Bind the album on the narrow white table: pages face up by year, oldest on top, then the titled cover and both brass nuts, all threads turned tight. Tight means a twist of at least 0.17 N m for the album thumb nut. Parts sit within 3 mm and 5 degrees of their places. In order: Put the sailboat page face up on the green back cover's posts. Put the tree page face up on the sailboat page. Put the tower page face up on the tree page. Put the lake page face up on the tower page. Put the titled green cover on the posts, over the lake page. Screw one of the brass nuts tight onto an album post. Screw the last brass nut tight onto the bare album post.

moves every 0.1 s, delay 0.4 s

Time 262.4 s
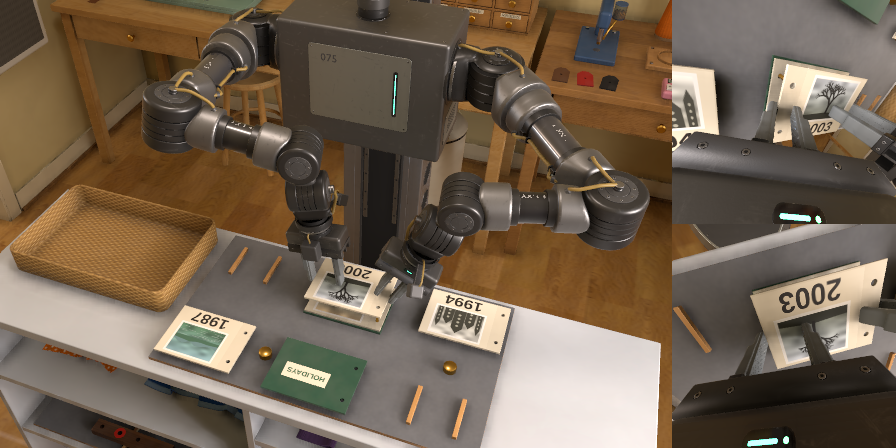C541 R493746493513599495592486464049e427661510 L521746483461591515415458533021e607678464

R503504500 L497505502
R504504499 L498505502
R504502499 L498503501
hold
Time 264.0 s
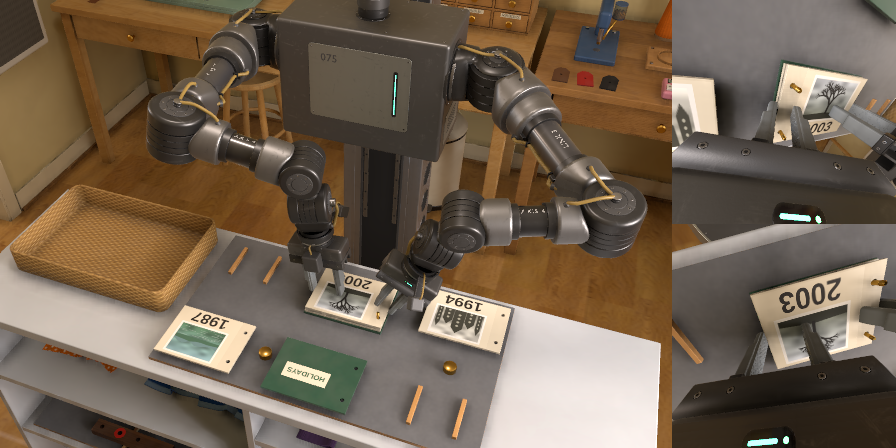C541 R493753493513599495592486464048e428666510 L521754483460590516416457533021e609683465

hold
hold
R501490500499500498466 L501489499
R504481499498500495500 L504478499
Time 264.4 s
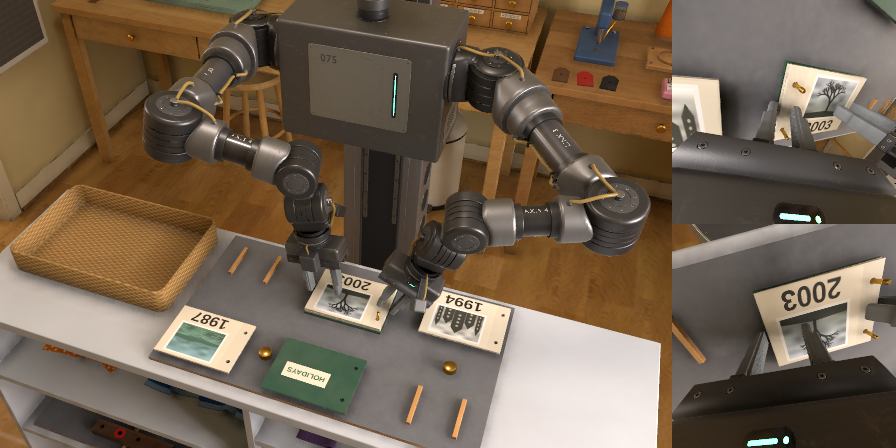C541 R492754494513599494592486464048e426666510 L522754482460590516416457532019e610682466

R516475496497500492500 L517472495
R531476493497500490500 L533475492
R545484489496500489500 L549484487
R552494487496500489500 L557495485
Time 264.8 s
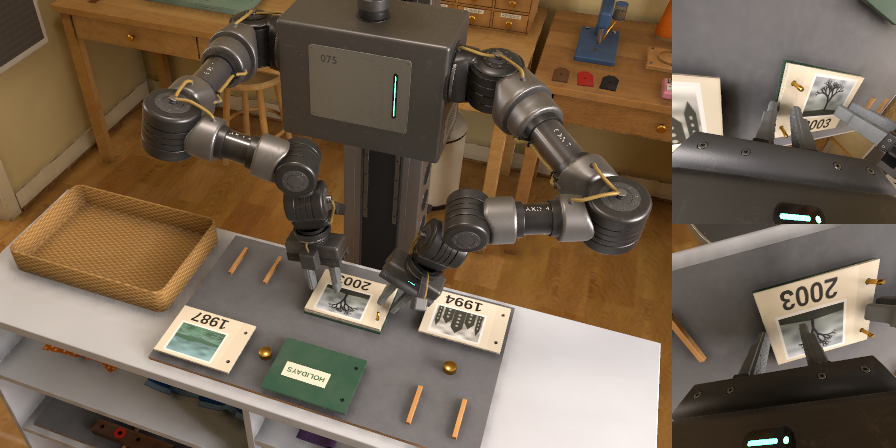C541 R492751493515599494592483464035e426665510 L522751482460590516416456532019e610682466

R554499487495500488500 L560501484
R553499487495500488500e523514495 L558501485500500499500e543492533
R552499487495500488500 L558500485
R551502487495500488500 L556502486
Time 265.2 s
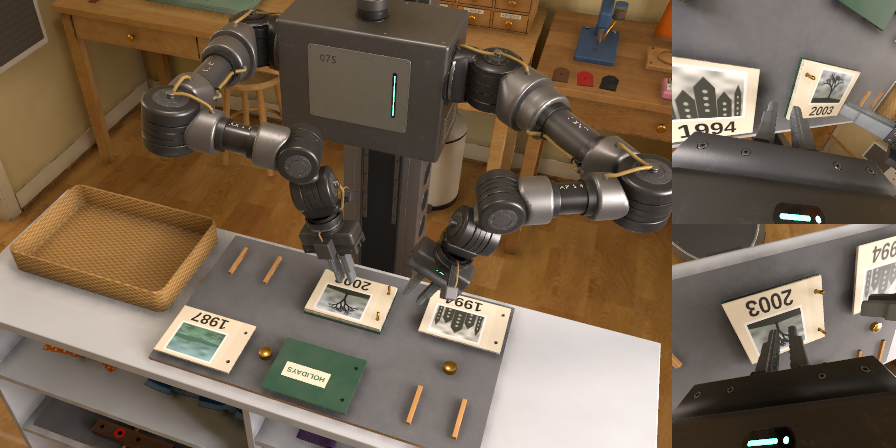C541 R506743490529595489588469465014e426663510 L537743478460590516416457533019e623675471

R546511489496500489500 L552511487
R537518490497500492500 L542519489
R523520493498500495500 L528521492
R512516497 L515517496
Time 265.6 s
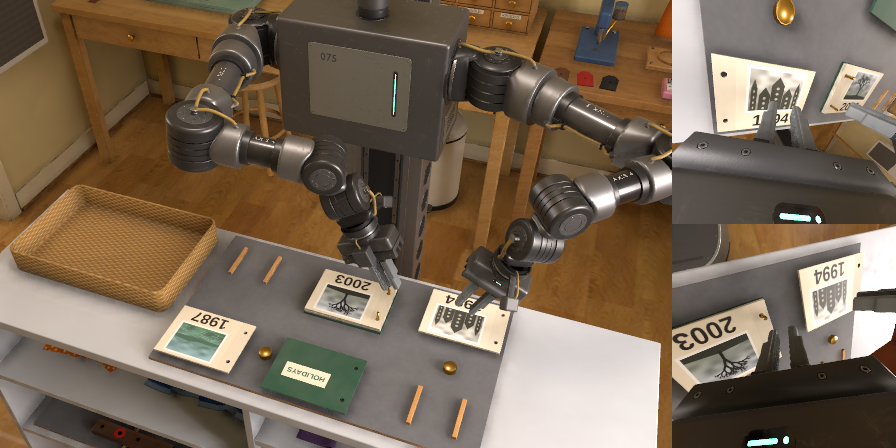C541 R527743484544588483582453468014e437669507 L561743471460590516416457532019e642672485

R504510499 L506509498
hold
hold
hold
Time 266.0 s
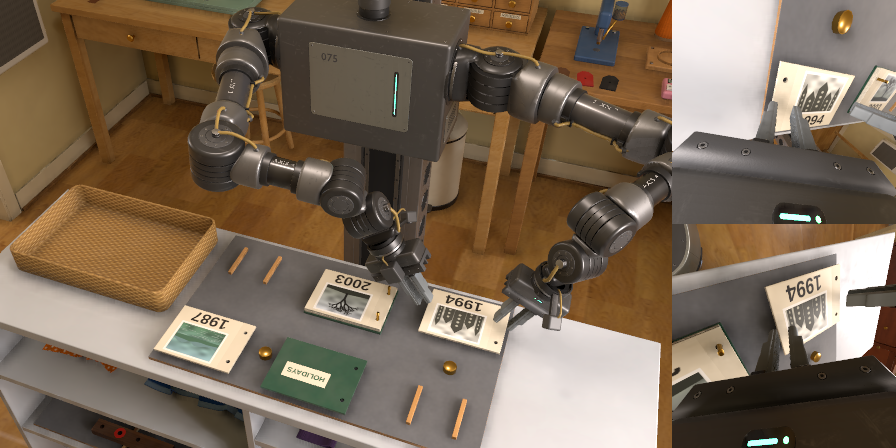C541 R541749481552583480577444470014e445679507 L576750467460590516416457532019e650673494

hold
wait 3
L499500501
hold
hold
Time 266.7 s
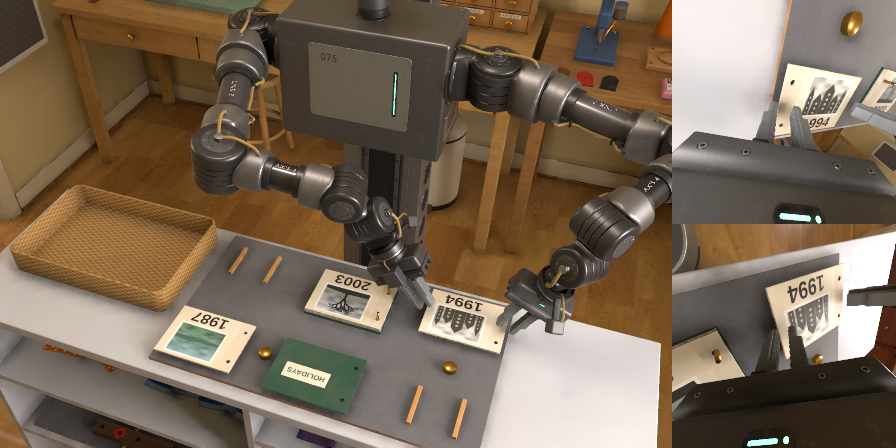C541 R541751481552583479577444470014e446682507 L577751467460590516416457532019e650674494

hold
R500503501 L500502500
R501506502 L500505501
R500507502 L499507501
R500507500 L499507500
R501506499 L498505501
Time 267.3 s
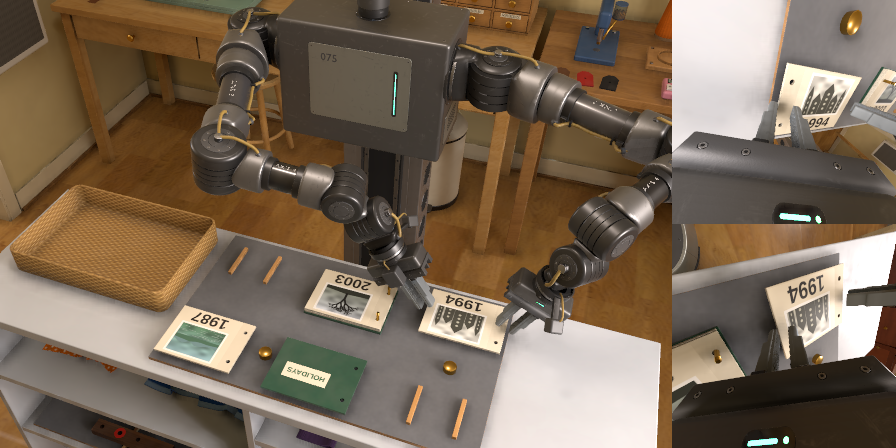C541 R541751481552583479577444470014e446682507 L577751467460590516416457532019e650674494

R504504499 L497503502
R505501499 L495501502
R505500499 L495500502
R504500498 L496500501
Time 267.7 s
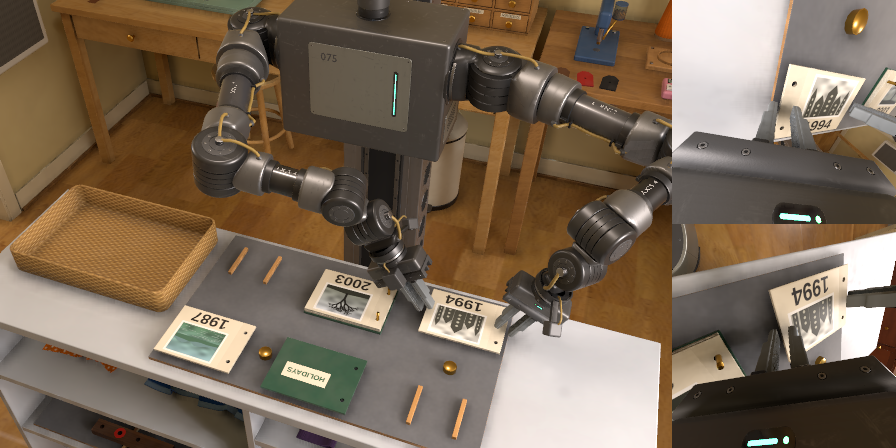C541 R542753481552583479577444470014e446683507 L577754467460590516416457533019e650675494

L496500501500501500500
hold
R503499499
hold
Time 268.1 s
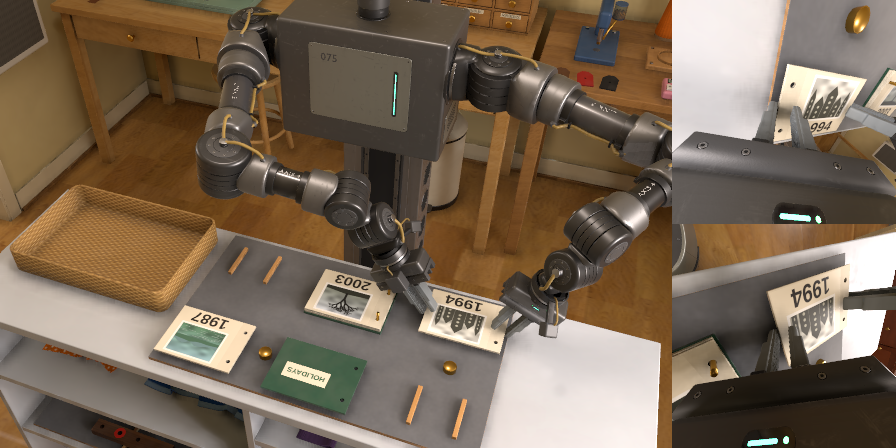C541 R543755481552583480577444470014e447684507 L575755468460591516415457532020e649675493

hold
R503491499 L497491501
R502482500 L496482501
R496472501 L490473503
R488470504 L481471505500500501500
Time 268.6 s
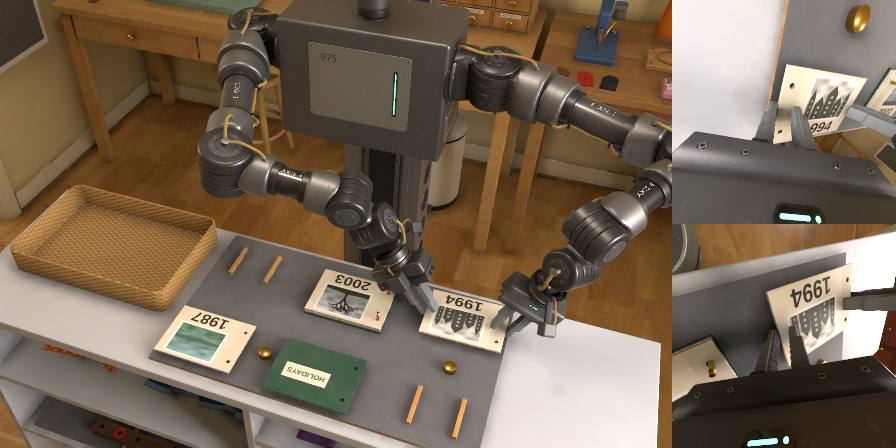C541 R543755480552583480578445470015e448684507 L575755468461591516415458533021e649675493

R473477507 L467478509
R460488510e458490505 L454489512e478497476
R452495511 L447497513
R450498512 L444498514
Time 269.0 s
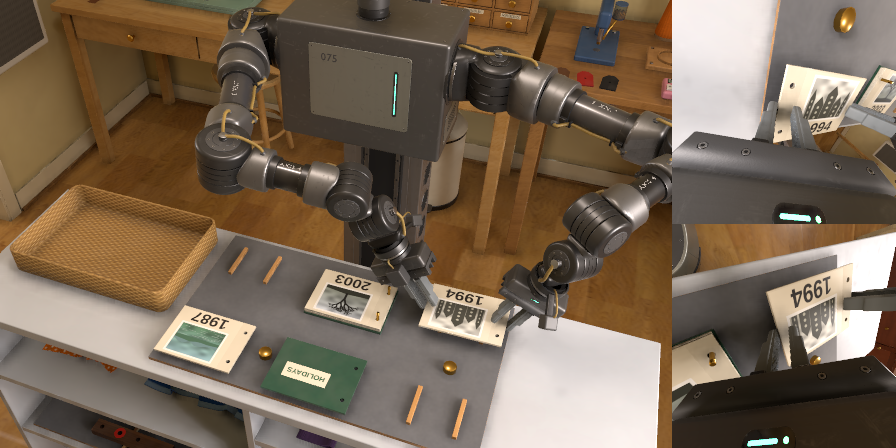C541 R542749481551583480578445470015e447680507 L574749468461591516415458533021e649673493

R452499512 L446499515
R452499513 L446499515
R453499512 L447500514
R454500512 L447500514
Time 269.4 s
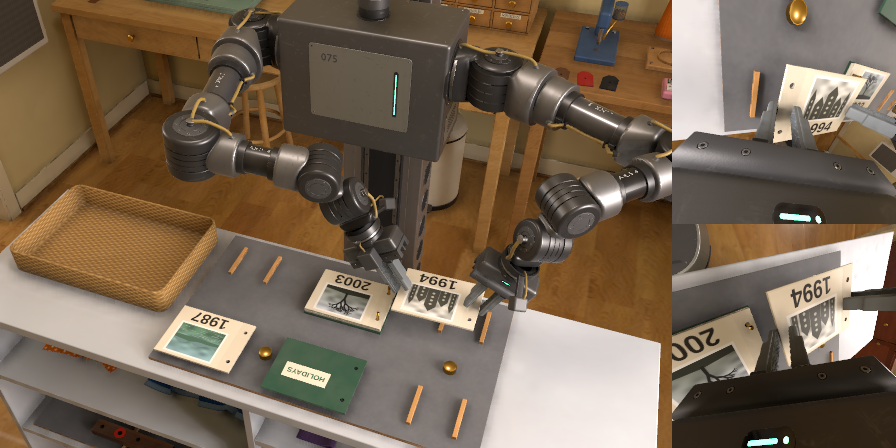C541 R527743485551583480578445470015e431675509 L559743472461591515415459533021e642672485

R458502511 L452503513e457503477
R465505509 L459505511
R477507506 L471507508
R486506504e486502511 L480507506
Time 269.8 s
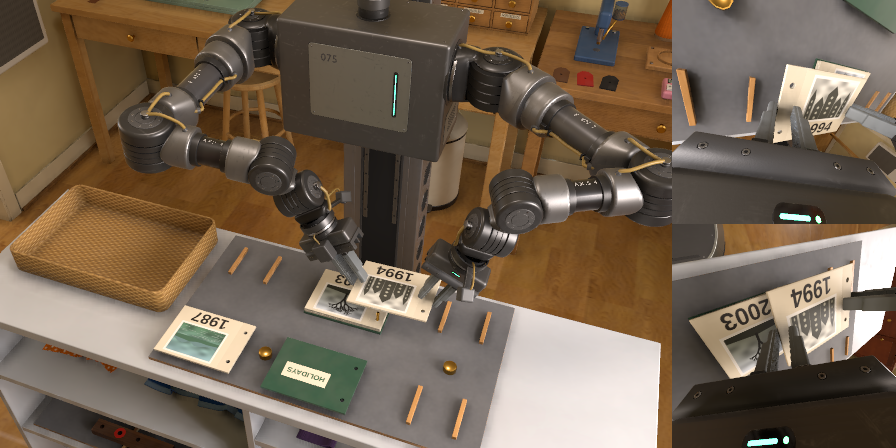C541 R507743490552583480578445470015e411676517 L539743478462591515415459533021e625674473

R495503501e494500505 L489505504
R500500500
hold
hold
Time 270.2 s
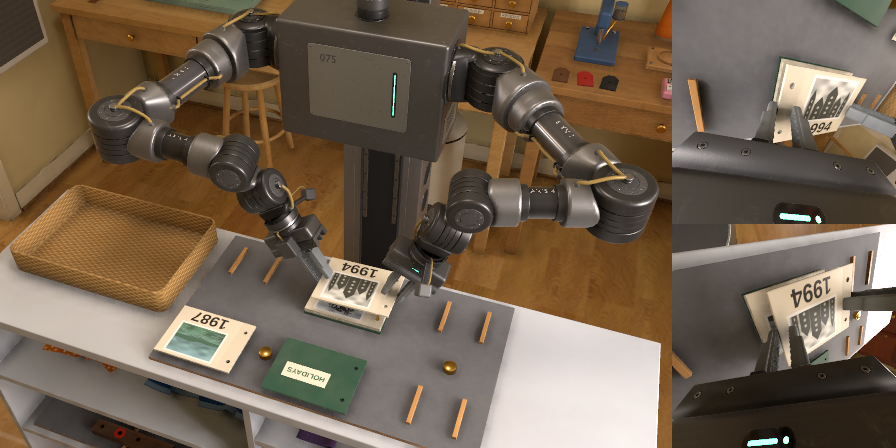C541 R491745494552583480577444470015e397677526 L523745482462591515415459533021e610676465

R502500499500500500500 L496501501500500502500
R501500499500500501500 L495503502500500503500
R502501499499500501500 L496504502
R503503499 L497505501
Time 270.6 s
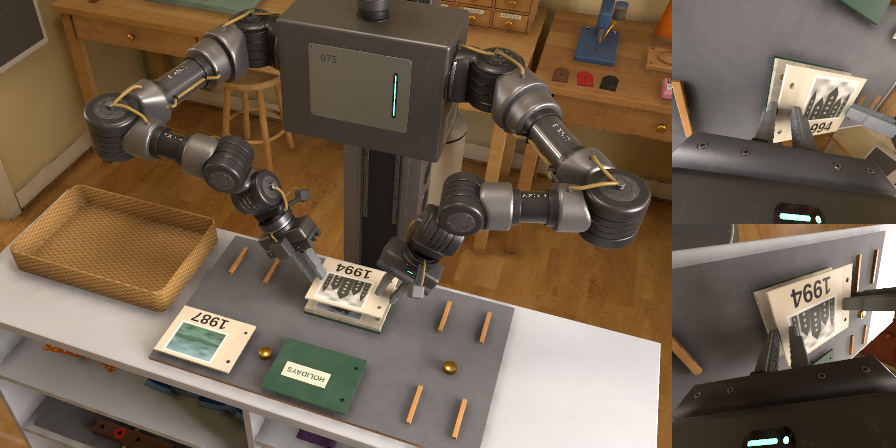C541 R489746495552583480578445470015e395677527 L521746482461591515415458533021e608677464

R503505499 L497505501
R503505499 L497506501
R503504499 L497505501
R503503499 L497504501
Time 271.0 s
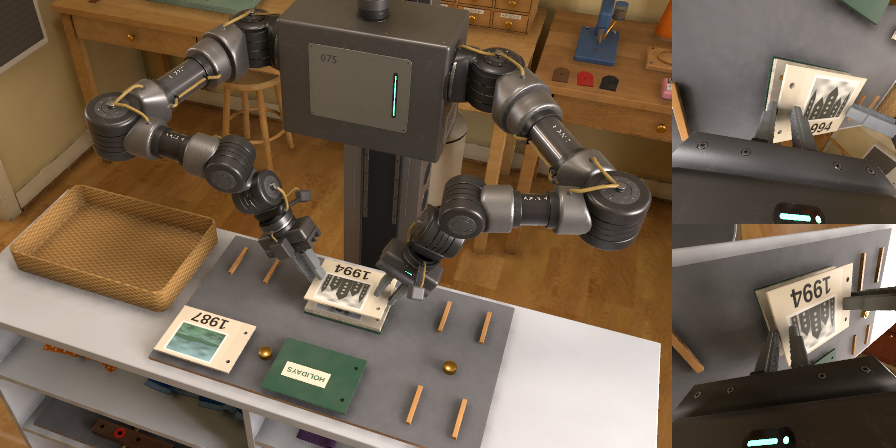C541 R488747495550585480579447470015e396676526 L520747483460590515416457533021e608678465

L497502501
R503500499
hold
hold
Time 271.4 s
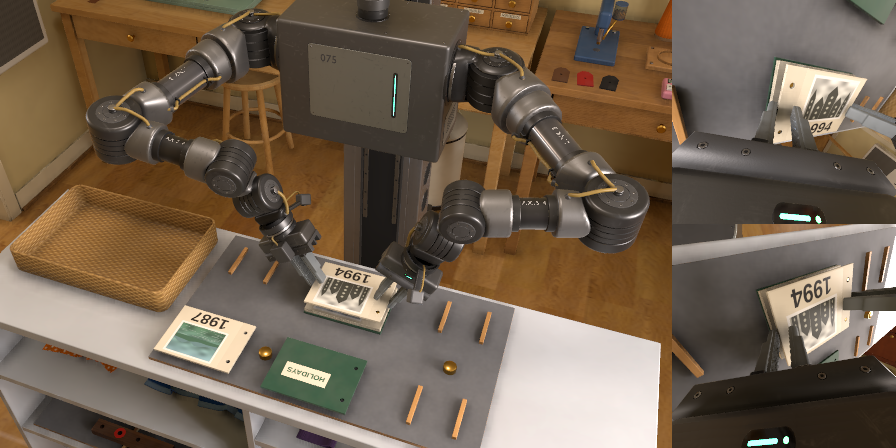C541 R488749495549585480579447470015e396678526 L520750483460590515416457533021e608680465

R503503499 L497504502
R503507499 L498508501
R501506500 L499507501
R500502500 L501502500
R498500501 L502500499
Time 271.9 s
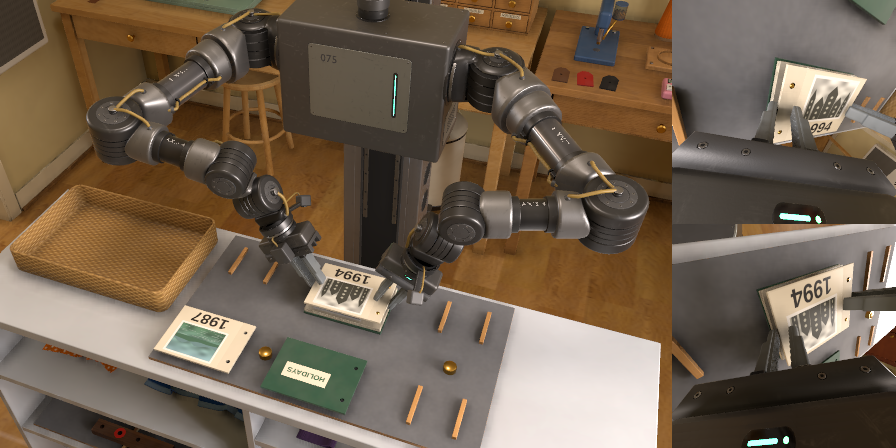C541 R488750495549585480579447470015e396679527 L520750483460590515416457533021e608680465

R496499502 L504500499
L503500499
hold
hold
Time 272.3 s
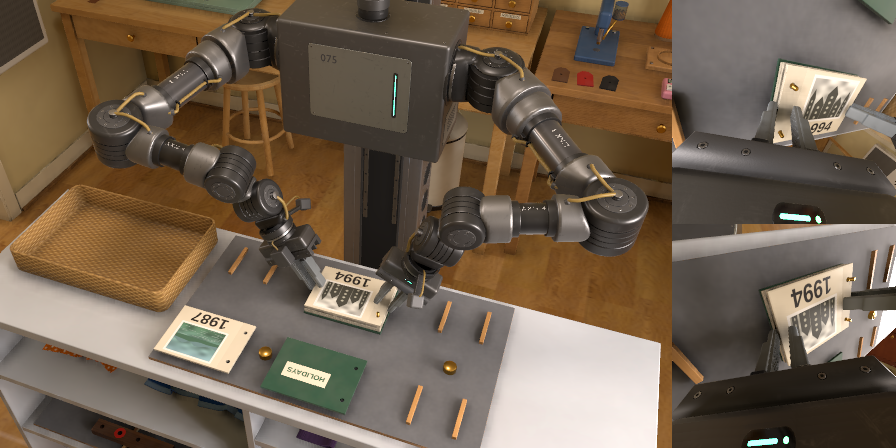C541 R488752495550584480579446470014e396681527 L521752483459590515416456533021e609682465

hold
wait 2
L501500500
hold
hold
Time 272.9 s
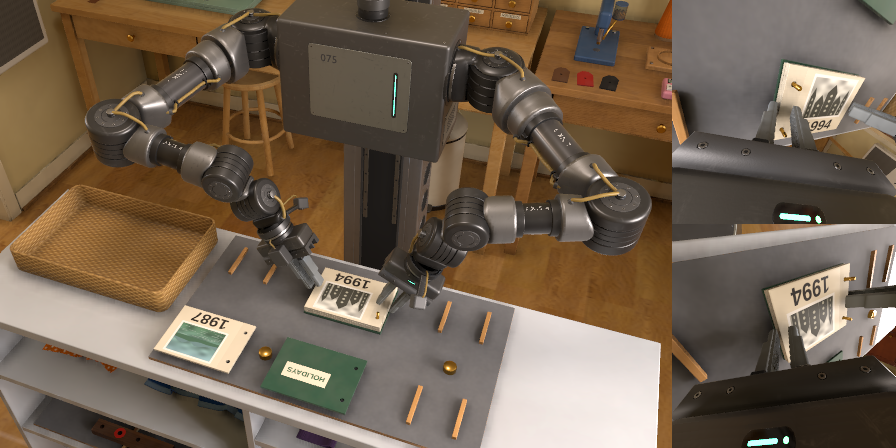C541 R487752496550584479578446470014e395681528 L522752482459590515416456533019e610682466

hold
R498489500501500501509 L499489499500500500503
R494479498501500502500 L494478498
R478476492501500503500 L478475492500500499500
R461482486502500504500 L461481487500500498500
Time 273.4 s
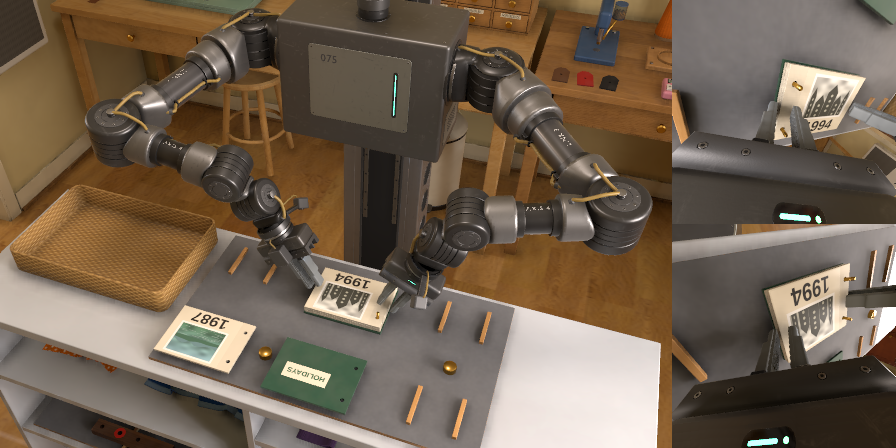C541 R487752496550584479578446470014e395681528 L522753482459590515416456533019e610682466

R447491481502500504500 L447489481499500497500
R442498479502500504500 L442496479e439492487
R442501478502500504500 L442500479499500498500e438492491
R443500478502500505500e487486514 L442500479499500498500
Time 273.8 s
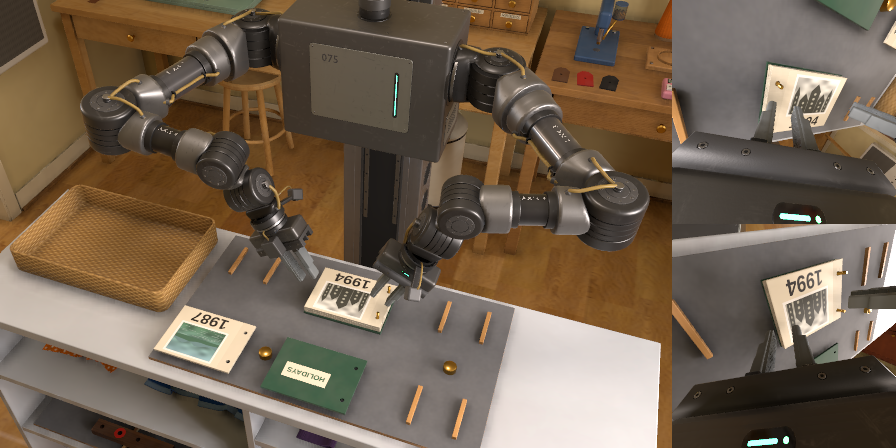C541 R482744494548586481580449469023e393675529 L517745480460590515416457533022e607678464

R443500479502500505500 L442501479499500498500
R442499479501500505500 L441500478
R440501479502500505500 L441501478499499498500
R442503479502500505500 L442502478
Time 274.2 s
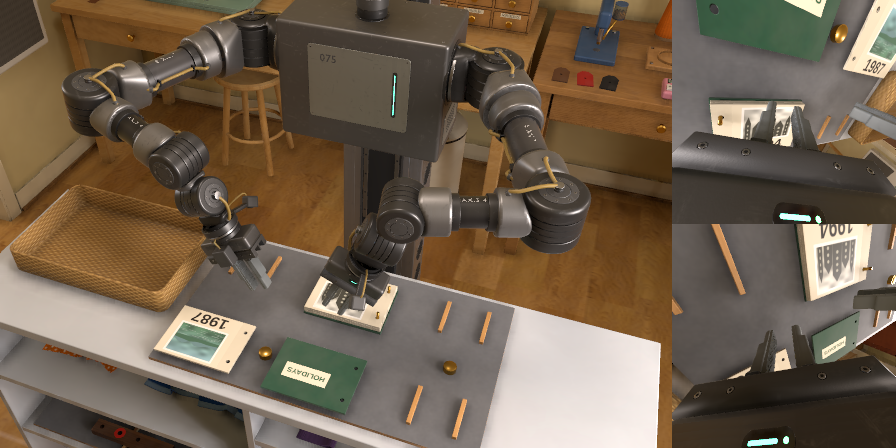C541 R458743485543589483583454468023e385669537 L493743472463592515415460534022e583674459

R449510481501500504500 L448510480499500499500
R458518484501500503500 L457517483498500499500
R472520489 L471520488
R484517493 L483518493
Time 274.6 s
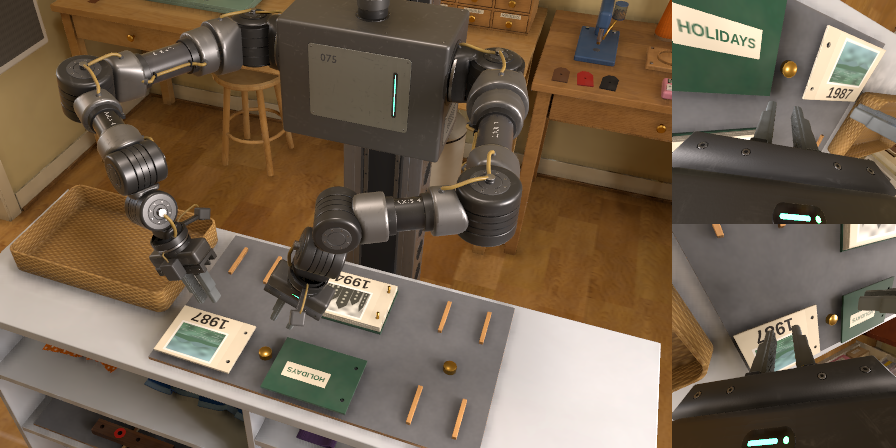C541 R434743477537592486586460467023e381665540 L469743464466593514413463533022e557671461

R494510498 L494512496
L499504499
hold
hold
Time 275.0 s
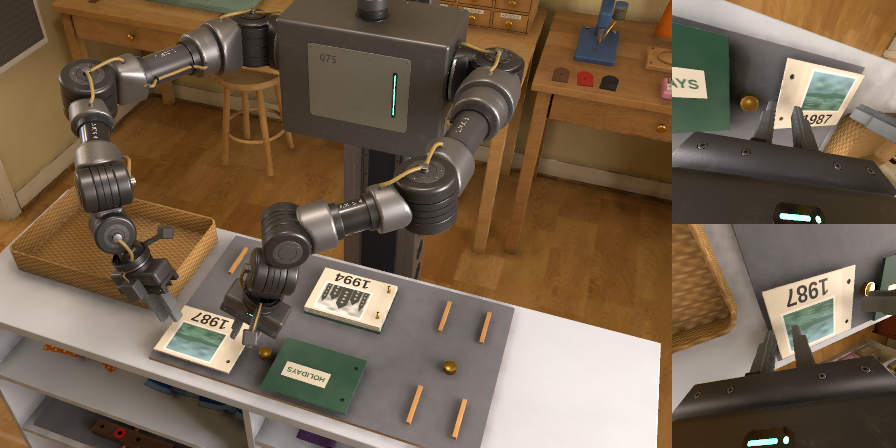C541 R419750471534593487587463466023e383666539 L453749458467594513413465534022e534672468

R502502501500501501500 L500503500
R503505501 L501505501
R503507501 L501507501
R502507500 L500507500
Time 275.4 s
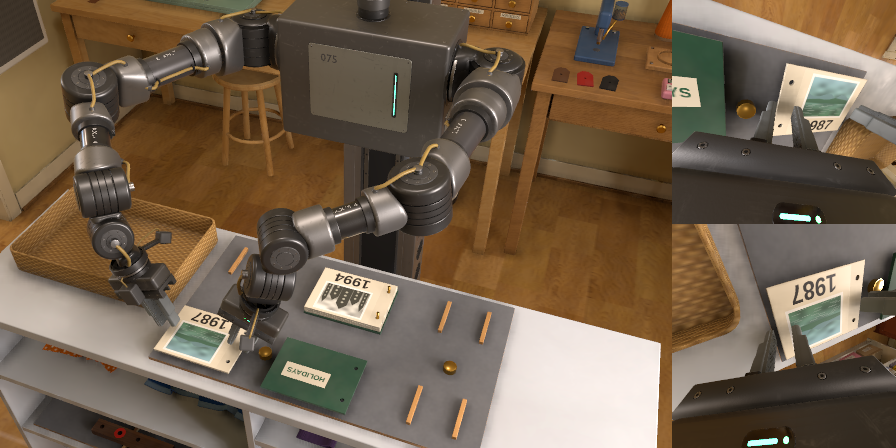C541 R418751471534593487587464466023e383667538 L452751458467593513413464534022e532674470

R502506500 L498506501
R503504499 L496503502
R505501498 L495501502
R506500498 L495500502
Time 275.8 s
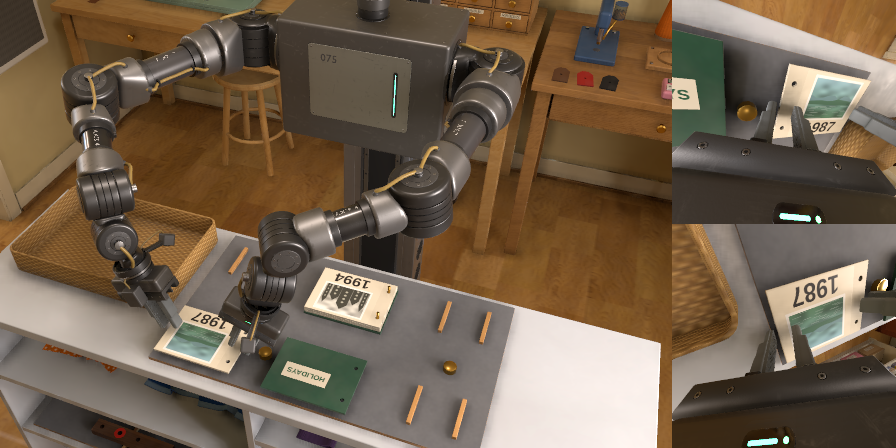C541 R419753471533593487587464466023e383668538 L452753458467593513413464534022e532675470

L497500502
R504500499
hold
hold
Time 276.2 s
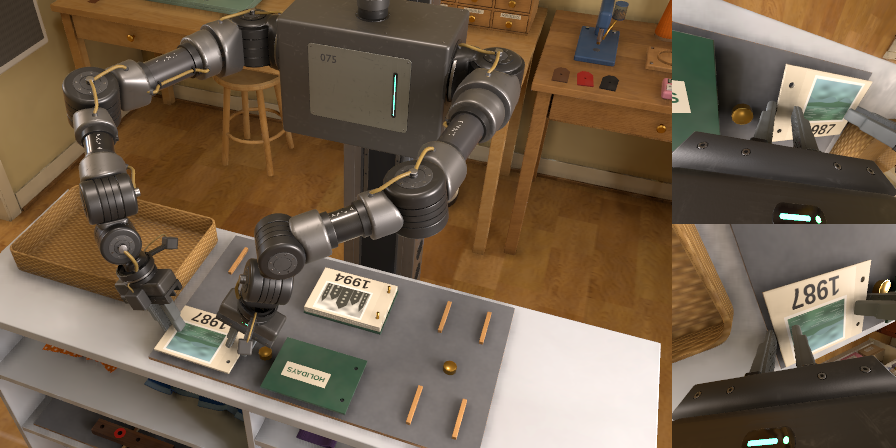C541 R420755471533594487587465466023e384669537 L451755458467594513413465534023e530676471

L496500502
hold
hold
R503490499 L497490502
R505481499 L498480502
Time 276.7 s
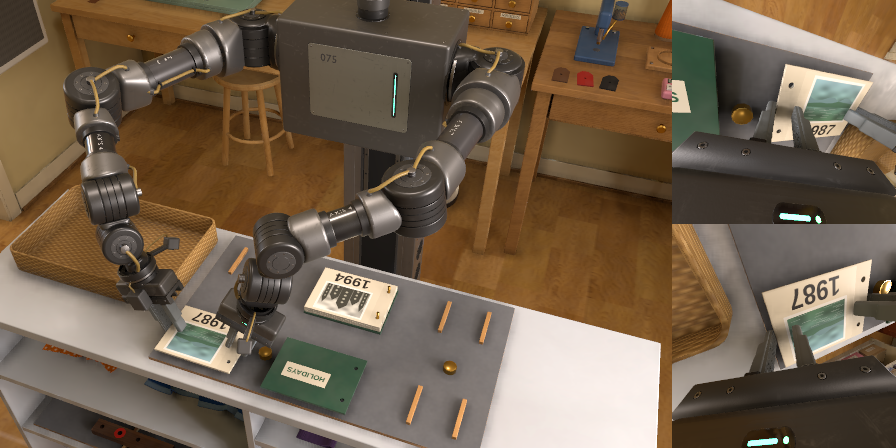C541 R420755471532594487587465465024e384669537 L451755458468594512412465534023e530676471

R513471502 L506471505
R523470506e498482503 L517470510
R538478511e500486501 L532478514501501502500
R551490515e503496497 L544490518
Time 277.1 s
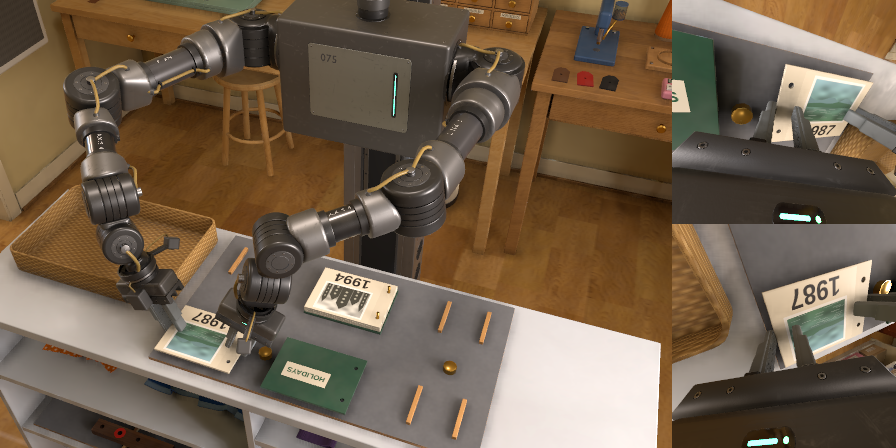C541 R420754471532594487587466465024e384669537 L451754458468594512412466534024e530675471

R558497517 L551498520
R558498517 L551499520501500501500
R557499518 L550498521e553502490
R556499519 L550499522
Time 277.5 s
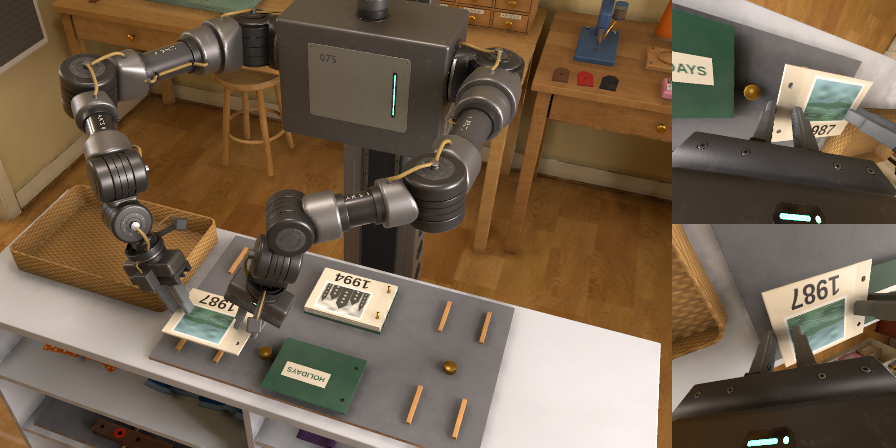C541 R427744473532594487587466465024e384662538 L458744461468594512413465534024e540670466

R557499519 L551499522
R558499518 L551500521
R558500518 L551500520
R557500518 L550500520
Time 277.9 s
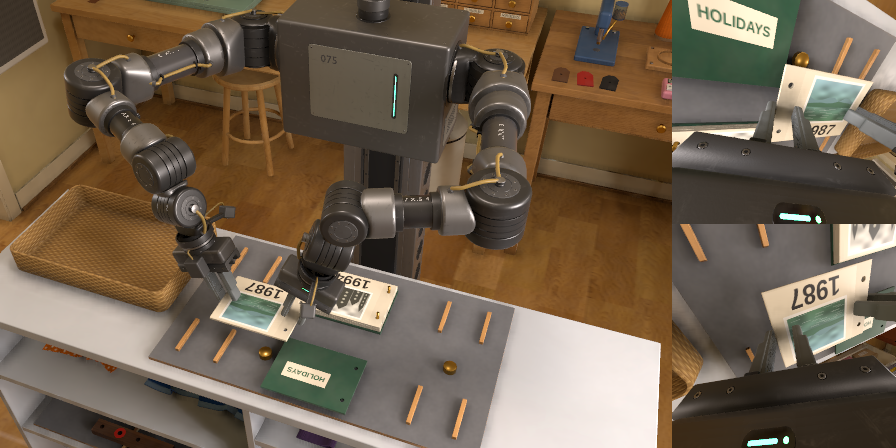C541 R449743480531594487587466465024e387663534 L480743468467594512413465534024e563672460

R551503516 L544502519
R544505513 L537505516
R533507510 L526507512
R523506506e516503491 L516507509
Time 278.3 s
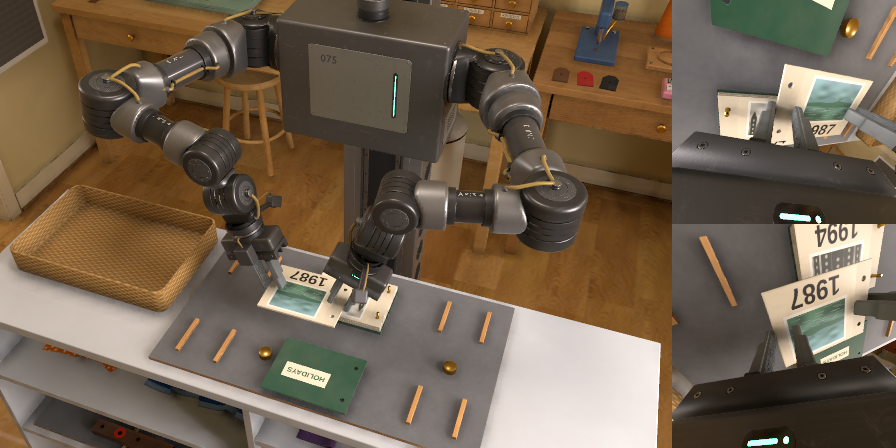C541 R471743488531594487587466465024e397665526 L501743476467594512413465534024e583673459

R513504503e506502496 L506504506
hold
R504500500499500498500
hold
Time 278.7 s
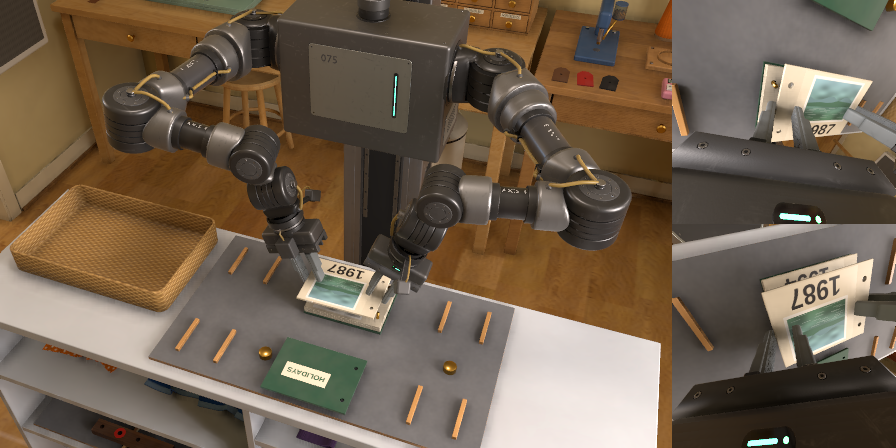C541 R487745494531594487588466465024e408667518 L518745482467594513413465534024e600675462

hold
R503499498 L497500501
R503499498500500499500 L496501500501500503500
R503501498 L496502501
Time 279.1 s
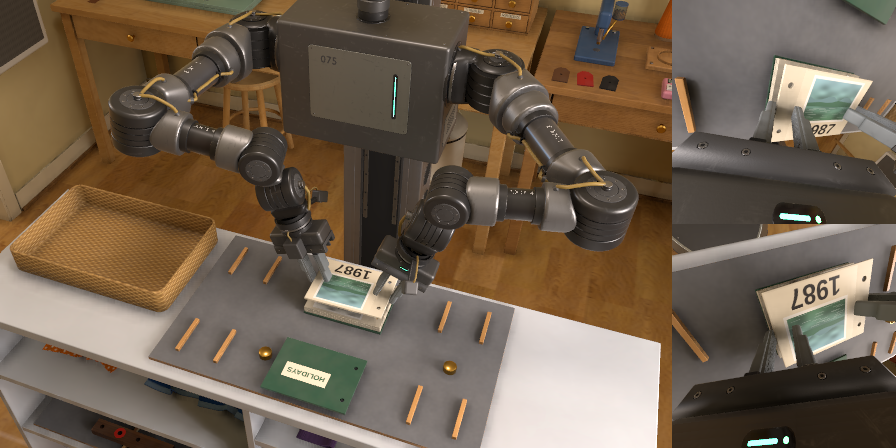C541 R490746495532594487587466466024e410667517 L521746483468594513413465534024e602676462

R503503499 L496503501
R504504499499500499500 L497504501
R503505499 L496505501
R503505499 L497505501
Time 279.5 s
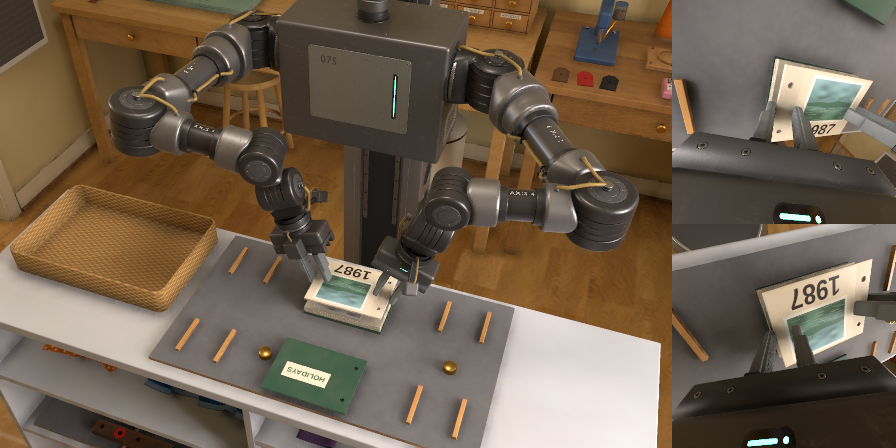C541 R490747494532594488588466466024e410667517 L520747482467593513413464534024e602676462

R504504499 L497504501
hold
hold
R503499499
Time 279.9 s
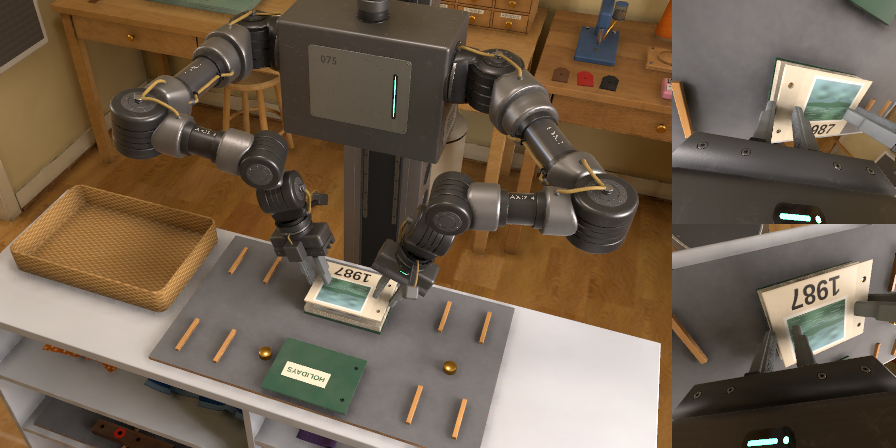C541 R490749494531594487588467466024e411668517 L520749482467593513413464533024e603678463

hold
R503500499 L496500502
R503503499 L497504502e497499500
R503506499 L497507502e499503501
R502505499 L499505501
R500502500 L501502500
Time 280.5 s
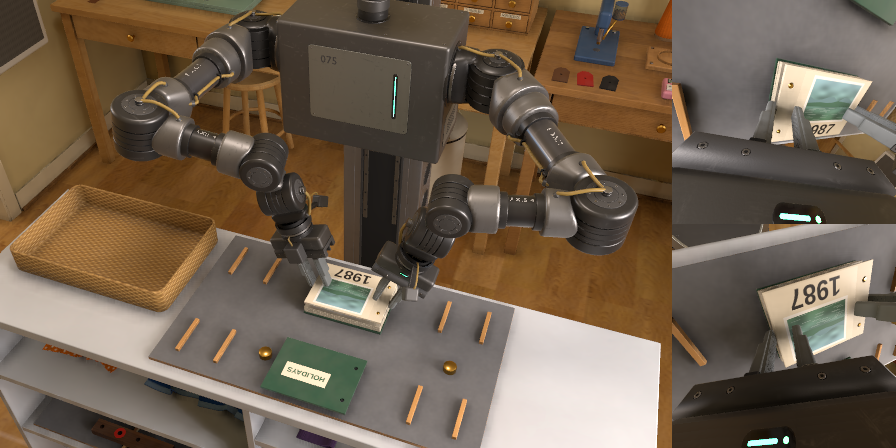C541 R490749494531594487588466466024e411669517 L520750482466593513413464534024e603679463

R498500501 L502500499
R497500502 L503500499
R497500501 L502500499500500500500
hold
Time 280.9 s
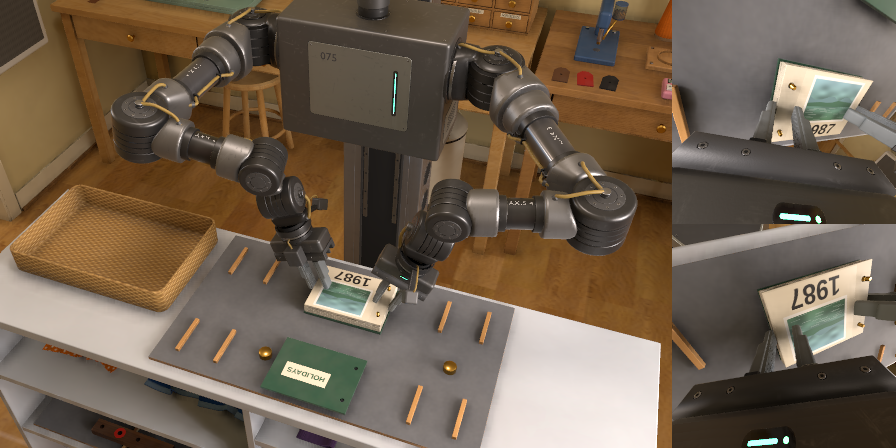C541 R490751494532594487588466466023e411671517 L521752482466593513413464534023e603679463

hold
hold
R499490499500500500497 L500491499500500500497
R498481494500500499500 L498482495500500501500
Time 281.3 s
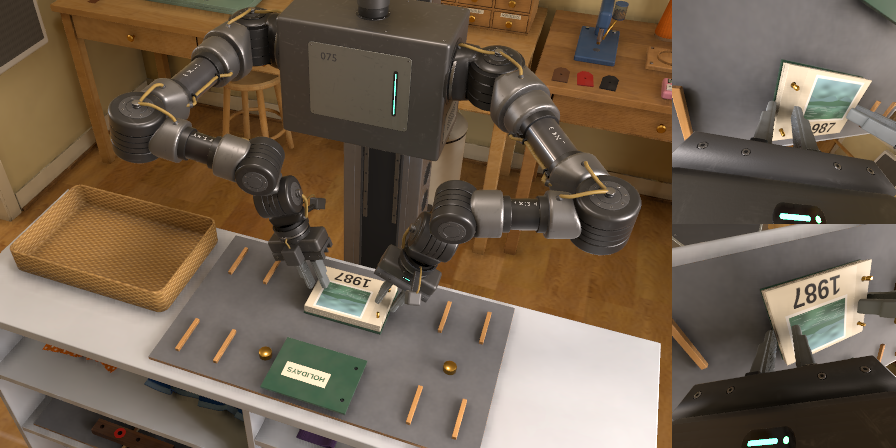C541 R489751495532594487587465466023e409671517 L521752482466593514413463534022e605680464

R492479480 L494478483
R486484466499500498500 L490482470501500501500
R480490453499500498500 L485489457
R478497449499500498500 L483497452501500502500
R478500447499500498500 L482500450
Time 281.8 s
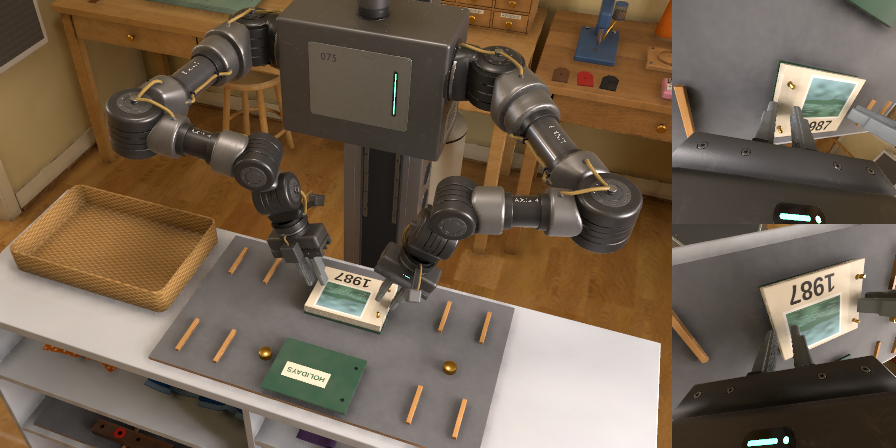C541 R488747494533594487587465466020e408668518 L521748481465593513414463534019e605677463

R478500447499500498500 L483500450500500502500
R479500448499500498500 L483501451500500502500e474494493
R478503450499500498500 L484504452
R481511456499500498500 L486511458
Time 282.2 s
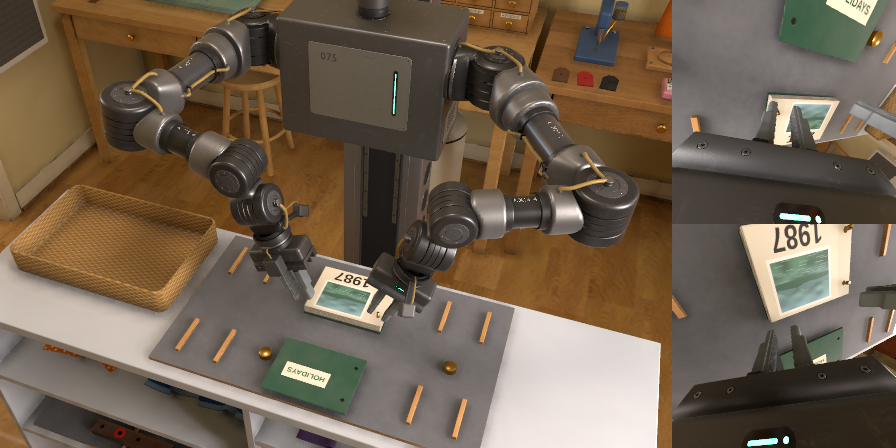C541 R481743477535593486586462466020e406666519 L516743466464592515414461533019e601674462

R486518466 L489518469500499501500
R491520478 L493520480
R495515488 L497515488
R498508495 L499508496499500500500
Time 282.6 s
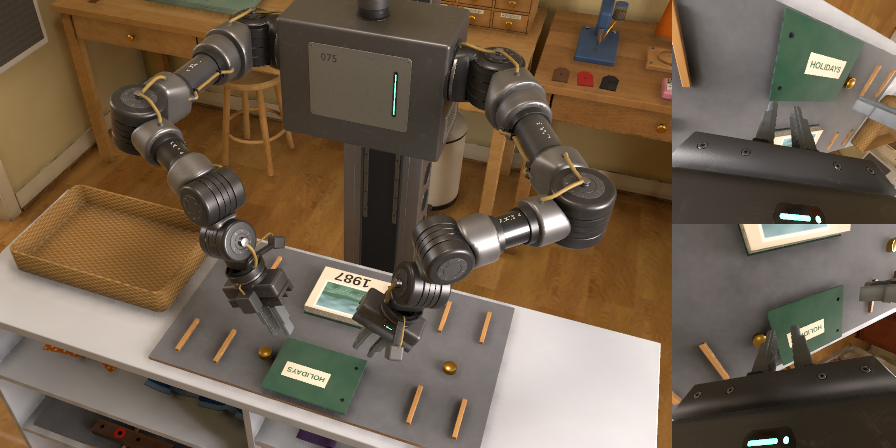C541 R472744456538591486585459467020e412667516 L508744446461591516415458533019e590673460

hold
hold
hold
R502503501 L501502500
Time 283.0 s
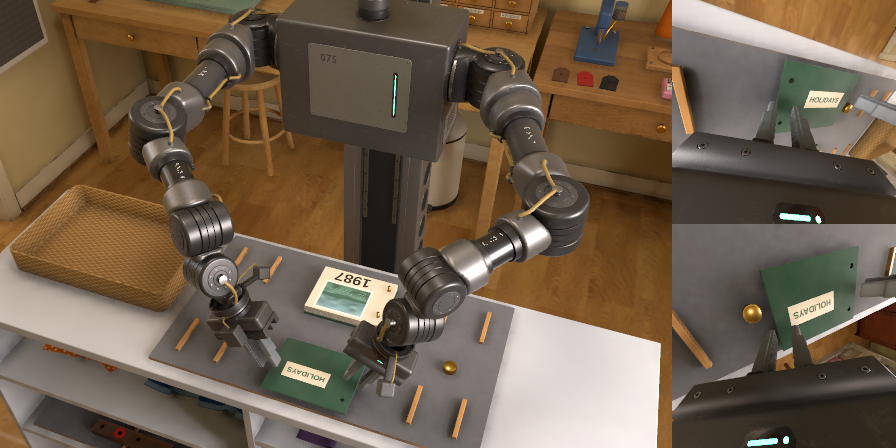C541 R467750445539591485585458467020e419671513 L505751436461590516416457532019e582675459

R503505502 L500505501
R502507502 L500507501
R501507500 L500507501
R501506499 L499505501
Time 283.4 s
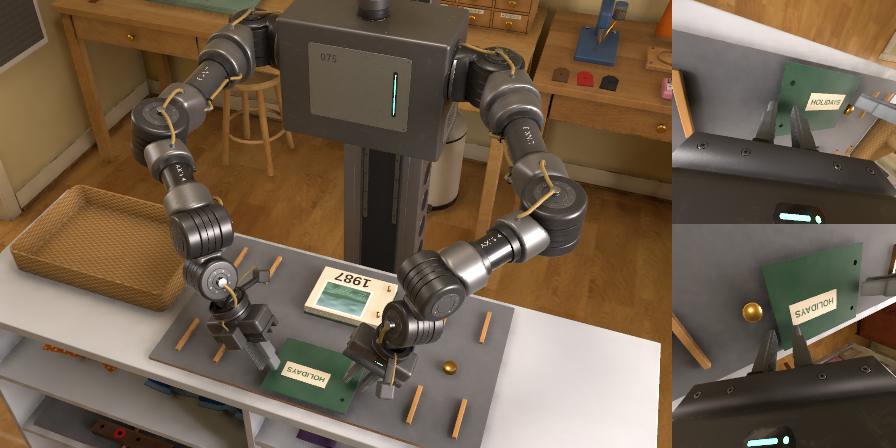C541 R467751445539591485585458467020e420671512 L505751436461591515415458533019e582676459

R504503499 L497503502
R505501499 L495501502
R505500498 L494501502
R504500498 L495500502
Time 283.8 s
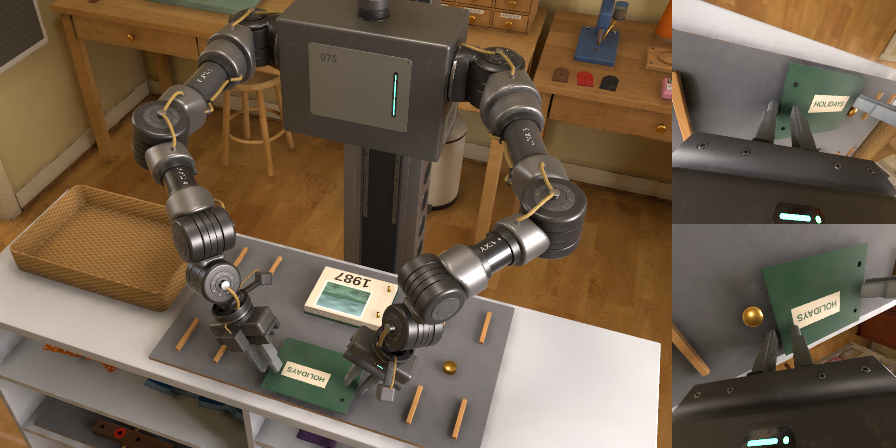C541 R468754445539591485585458467020e420673512 L505754436460591515415458533019e582677459

R504499499499500499500
L496499502500501501500
hold
R504500499500500499500
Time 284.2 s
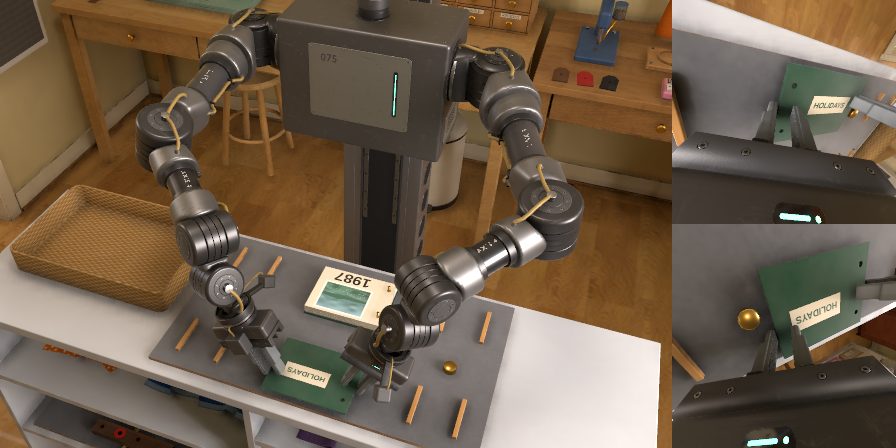C541 R469755445539591485585459467020e421674512 L504755437461591515415458532020e581678459

hold
hold
R504490500 L497490501
R504481501 L497481503
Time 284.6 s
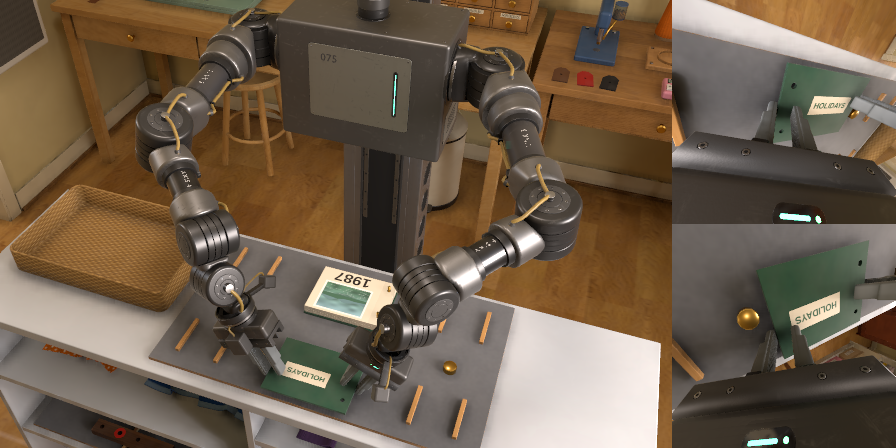C541 R469755445538591484585458467021e421674512 L503755437461591515415459533021e581678459

R507471508e489480504 L499471510
R511470518 L503470520
R517477532 L509477534
R521489544 L514489546
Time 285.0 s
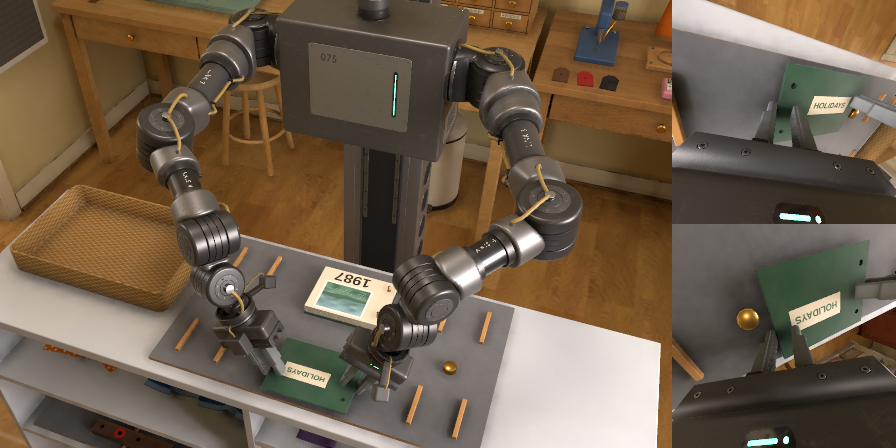C541 R469754445538591485585459467021e421673512 L504754437461591515415459533020e581677459

R524497550 L516497552
R524499551 L516499553e530504506
R524499551 L516499554
R524499551e488504506 L516499553
